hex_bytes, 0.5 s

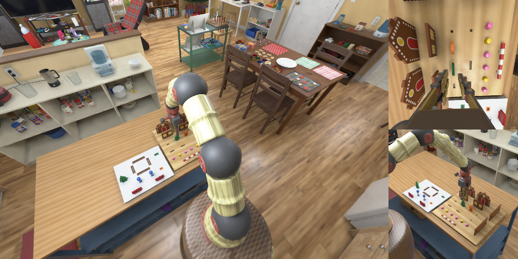R -130 866 667, -1 100 0, 53 0 -85, 26. Base. Camera 1846, 0 78 62, 100 0 0

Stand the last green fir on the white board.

7FF7FAA1A80A80E800E8F800800800
